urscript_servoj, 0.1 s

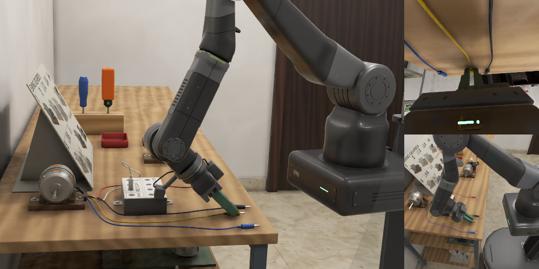R joints -5 63 90 11 71 7, 378 6 16, -69 12 -71, -16 -99 0, 9. Torso joints 508. Camera 896 1153 484, -35 -91 -23, -94 35 4
servoj([-0.0931, 1.1062, 1.5711, 0.1917, 1.2334, 0.1200])
rq_move(234)
set_torso([0.508])

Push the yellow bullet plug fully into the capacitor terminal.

servoj([-0.0892, 1.0857, 1.5839, 0.1932, 1.2243, 0.1116])
rq_move(255)
